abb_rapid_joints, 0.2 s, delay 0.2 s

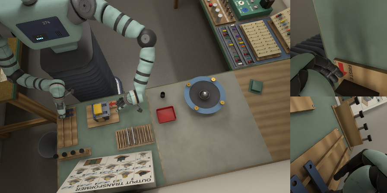R joints 16 20 -56 107 18 -114 90, 355 -109 49, 3 -34 -94, 100 1 3, 12, tips 12 22 105, 13 57 106, 6 36 62. L joints 55 64 -90 85 -66 65 -50, 394 235 86, 28 -80 -52, 81 -9 57, 43, tips 12 -12 104, 18 -67 105, 4 -68 105. Torso joints 382. Base. Camera 776 392 1097, -38 1 -93, 20 98 -7
T_ROB_R: MoveAbsJ [15.5,19.6,-56.1,107.4,17.6,-114.1,89.9], vmax, fine, tool0;
T_ROB_R: g_MoveTo 11.9;
T_ROB_R: Set_thumb [12.4,22.0,104.7];
T_ROB_R: Set_index [12.5,56.8,105.8];
T_ROB_R: Set_middle [5.6,36.2,62.5];
T_ROB_L: MoveAbsJ [55.3,63.8,-89.6,84.8,-65.5,64.6,-50.0], vmax, fine, tool0;
T_ROB_L: g_MoveTo 43.4;
T_ROB_L: Set_thumb [12.4,-11.5,104.3];
T_ROB_L: Set_index [17.7,-67.5,105.3];
T_ROB_L: Set_middle [3.7,-67.6,105.4];
Set_torso [382.1];
Set_base [0.0,0.0,0.0];

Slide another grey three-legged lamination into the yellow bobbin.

T_ROB_R: MoveAbsJ [15.5,19.6,-56.1,107.4,17.6,-114.2,89.9], vmax, fine, tool0;
T_ROB_R: g_MoveTo 11.5;
T_ROB_R: Set_thumb [12.2,22.1,104.6];
T_ROB_R: Set_index [12.6,56.7,105.4];
T_ROB_R: Set_middle [5.5,36.2,62.7];
T_ROB_L: MoveAbsJ [65.4,57.2,-97.8,81.4,-73.3,75.1,-35.4], vmax, fine, tool0;
T_ROB_L: g_MoveTo 43.6;
T_ROB_L: Set_thumb [12.6,-11.8,104.2];
T_ROB_L: Set_middle [3.7,-67.1,105.3];
Set_base [-0.1,0.0,0.0];
